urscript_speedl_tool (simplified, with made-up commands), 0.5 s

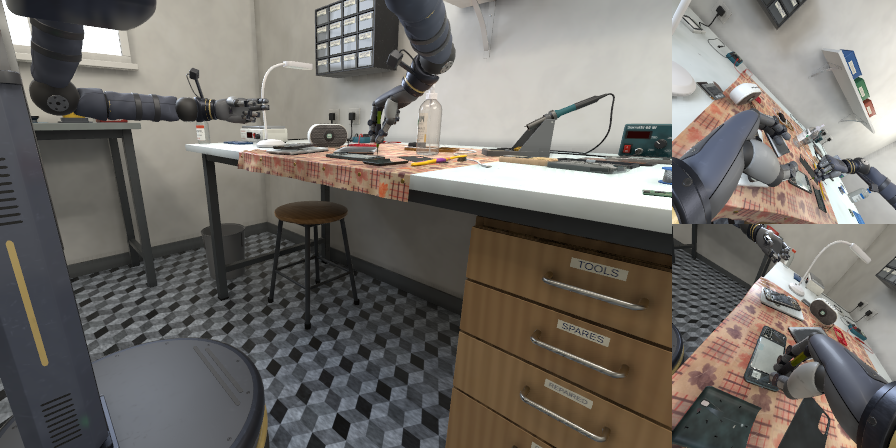R 109 41 881, -18 98 7, -56 -16 81, 0, tips 25 39 124, 25 57 126, 6 47 122, -10 43 55, -22 42 51. L -229 -49 1072, 85 0 -53, -53 0 -85, 35, tips 15 -22 124, 24 -72 125, 6 -72 125, -10 -40 66, -22 -39 59. Base. Camera 856, 0 29 96, 100 0 0

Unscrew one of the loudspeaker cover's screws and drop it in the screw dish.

right: speedl(in_tool([0.000, 0.000, 0.000, 0.00, 0.00, 0.00]), a=5)
right: rq_move(211)
right: set_thumb([-0.013, -0.017, 0.002])
right: set_index([0.000, 0.010, 0.000])
right: set_middle([0.001, 0.032, 0.006])
right: set_ring([0.000, -0.006, 0.009])
right: set_little([0.000, -0.004, 0.007])
left: speedl(in_tool([0.000, 0.000, 0.000, 0.00, 0.00, 0.00]), a=5)
left: rq_move(163)
left: set_thumb([0.000, 0.000, 0.000])
left: set_index([0.000, 0.000, 0.000])
left: set_middle([0.000, 0.000, 0.000])
left: set_ring([0.000, 0.000, 0.000])
left: set_little([0.000, 0.000, 0.000])
set_base([0.000, 0.000, 0.000])
